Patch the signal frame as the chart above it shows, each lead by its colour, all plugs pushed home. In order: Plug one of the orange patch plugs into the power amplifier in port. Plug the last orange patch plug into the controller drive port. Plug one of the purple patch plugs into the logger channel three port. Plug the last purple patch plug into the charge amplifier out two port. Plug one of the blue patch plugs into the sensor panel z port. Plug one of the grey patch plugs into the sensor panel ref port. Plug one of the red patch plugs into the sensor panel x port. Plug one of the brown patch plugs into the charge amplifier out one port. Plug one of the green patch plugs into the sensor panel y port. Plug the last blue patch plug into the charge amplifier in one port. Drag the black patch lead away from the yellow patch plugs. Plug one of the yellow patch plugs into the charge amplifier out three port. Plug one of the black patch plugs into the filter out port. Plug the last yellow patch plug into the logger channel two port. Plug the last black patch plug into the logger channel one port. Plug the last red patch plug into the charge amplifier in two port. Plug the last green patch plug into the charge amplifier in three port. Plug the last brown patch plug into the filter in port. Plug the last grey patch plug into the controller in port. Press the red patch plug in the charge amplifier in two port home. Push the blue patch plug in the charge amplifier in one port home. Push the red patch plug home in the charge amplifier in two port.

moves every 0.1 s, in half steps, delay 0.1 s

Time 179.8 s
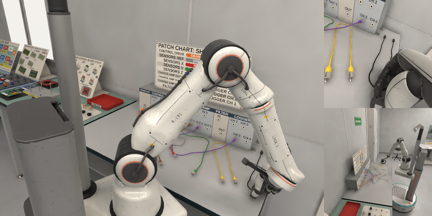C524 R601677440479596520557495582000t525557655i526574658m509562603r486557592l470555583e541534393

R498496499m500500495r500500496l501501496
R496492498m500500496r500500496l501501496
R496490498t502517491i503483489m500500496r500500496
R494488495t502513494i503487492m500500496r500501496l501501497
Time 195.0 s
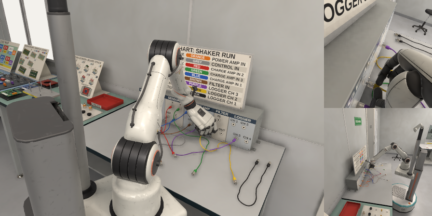C524 R564667540510594534580513442000t523554654i528581657m509564589r486561579l469559572e505544453

R506490514
R506492514
R506494514
R507494512
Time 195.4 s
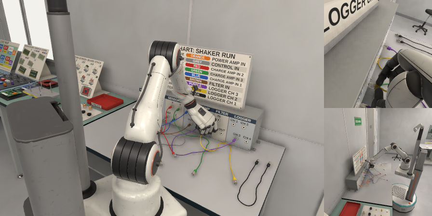C524 R565667541510594534580513442000t522554654i526581656m509564589r486561579l469559572e506544453

R505494512
R507494512
Rt506519490i504480488
hold
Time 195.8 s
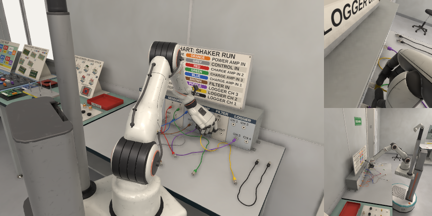C524 R565666541510594534580513442000t520554653i526581657m509564589r486561579l469559572e506545454

hold
R499496502t505515493i503484491
R496498496t502505498i501494498
R496498496t500499500i500501500
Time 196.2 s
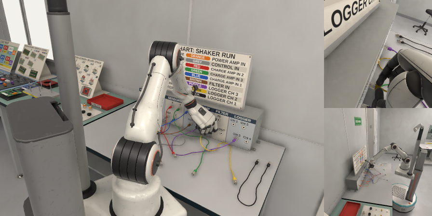C524 R565666541510593534581513442000t521554654i526581657m509564589r486561579l469559572e506544453

R496498496499500502500t499498500
R497500496t499498500i500502500
Rt500497500i500502500
Rt500495500i499505500m500499503r500499502l500499502
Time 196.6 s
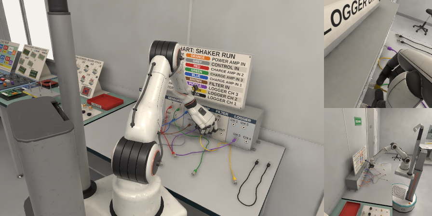C524 R565666541509594534581513442000t520552654i526583657m509564589r486561579l469559572e506544453

Rt502495500m500499508r500500505l500500504
Rt503496501m500497511r500498505l500498504
Rm500498510r500497509l501497508
Rt502499501i500499500m500500507l501498505
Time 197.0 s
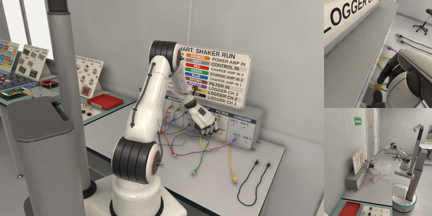C524 R565667541509594534581513442006t523547654i525588657m509561598r486560584l468558576e506544453

Rm500500503r499501505l500501504
R499496497m500501503r500500503l501500502
R497496496m500501503r500500503l501500502
R494494490r500499502
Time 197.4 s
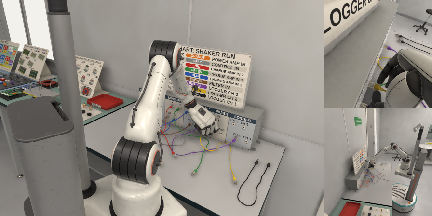C524 R565666541509594534581513442007t524546655i525587657m509561604r486558592l469556583e506544453

R490488484r500499502l501499502
R485472477
R486456471
R502440461494500499500
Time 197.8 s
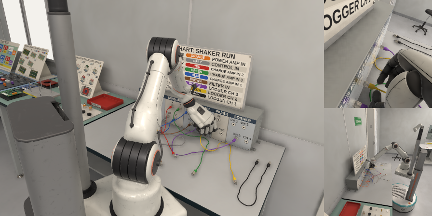C524 R562661537509593534581513443007t524546655i525587657m509562605r486557594l470555584e503539448

R521428453490500497500
R538418441488502496500
R552416427488504496500
R569432416490508497500
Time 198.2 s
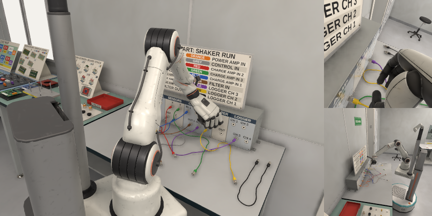C524 R568647526512595528581507441007t524546655i525587657m509562605r486557594l470555585e503533440

R579462408489508495500
R587486405487506491500
R589504406486502488500
R589532415487498489500
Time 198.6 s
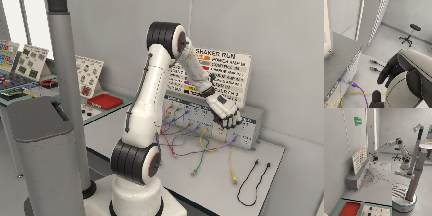C524 R588640504517597519579498438007t524546655i525587657m509562605r486557594l470555585e507527429

R587560427489494490500
R581584440
R570596448499498497500
R562592452507506499500
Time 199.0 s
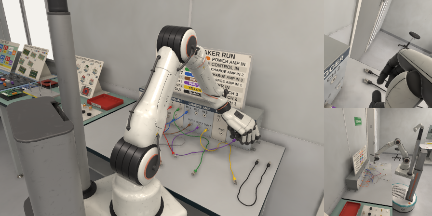C524 R606657491519597515581493441007t524546655i525587657m509562605r486557594l470555585e517532432

R550574458512512499500
R529540474
R507510490504504497500
hold
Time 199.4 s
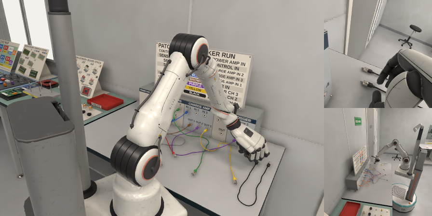C524 R612667485520596520577497437007t524546655i525587657m509562605r486557594l470555585e523535433

hold
R523518498500496500500
R544534497500494500500
R538540496500496500500
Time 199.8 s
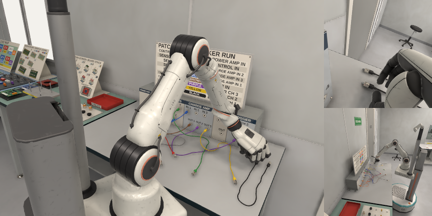C524 R617671485520596520579497438007t524546655i525587657m509562605r486557594l470555585e527538434

R517534497
R504526496501498498500
R502520496
R499512497
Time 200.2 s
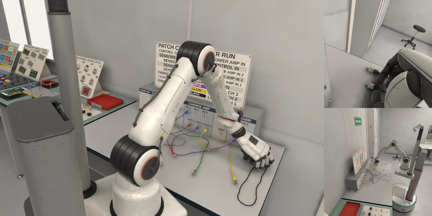C524 R619677485520596521579497439007t524546655i525587657m509562605r486557594l470555585e530542436

R498506499
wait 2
Rt500501500i500498499
R499500497t501502499i501496498m500500499r500500499l500500499
Rt501507497i502492496m500500496r500501496l500501497
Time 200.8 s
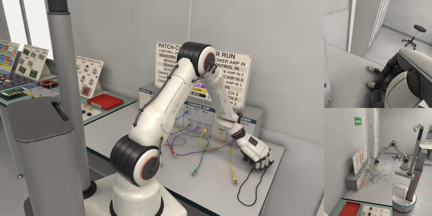C524 R619678485520596521579497439006t524547654i525586657m509562605r486557594l470555585e530542437

Rt501513495i502487494m500499495r500500496l501500496
Rt501515494i502486493m500500495r500500496l501501496
R499496497m500500495r500500496l501501496
R499494497t502513495i503487494m500500496r500500496
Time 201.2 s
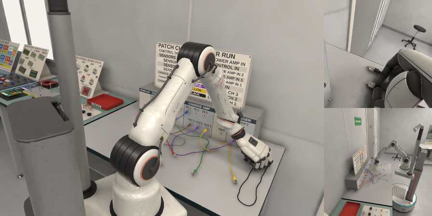C524 R619678485520596521579497439000t525553652i526581655m509562599r486557589l470556579e530542437

R501490498m500500496r500501496l500501497
R498484499t501509496i502489495m500500496r500501496l500501497
R496476500500502500500t501508496i501491495m500500496r500501496l500501497
R478462500507508499500m500500496r500501496l500501497
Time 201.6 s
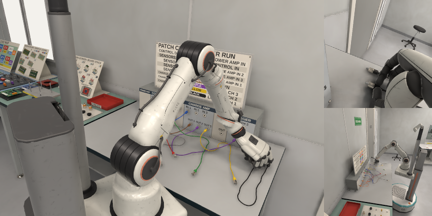C524 R619676485520596521579497439000t525553653i527580655m509562594r486558584l470558576e530541436

R460446505513512497500i501491495m500501496r499501497l500501497
R445426513509510495500
R437410524501504494500t501510495i501489494m500502498r499502498
R434404534498504495500t501512494i502488493l500501499
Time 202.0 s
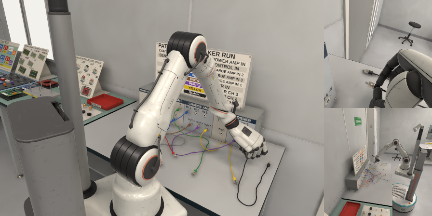C524 R608660488525594525575497434000t525553653i526580655m509563590r486559581l469559573e518532431

R431406540500506496500t502514494i503486493
R426422546504510497500r500502499
R417444550506510501500t502515493i503485492
R418498553
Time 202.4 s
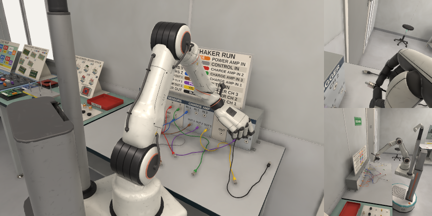C524 R595644497530592525571496429000t525553654i527580656m509564589r486561580l469560572e509527428

R425550552
R433584549498492504500
R446590547497482501500
R459584542498476499500
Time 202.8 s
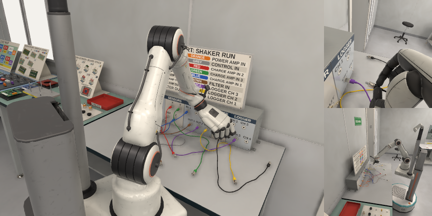C524 R578658509528593525574496432000t525553654i526580656m509564589r486561579l469560572e505533439

R471566537500478500500
R485536522502486501500
R495512506
hold
